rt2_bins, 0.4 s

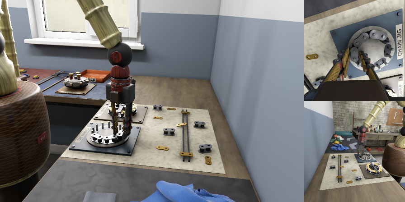R 541 -18 847, 0 0 -100, -98 20 0, 32. Base. Camera 749 -735 1261, -13 92 -37, 99 15 4

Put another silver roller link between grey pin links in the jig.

0 130 129 148 128 128 140 194 128 128 128
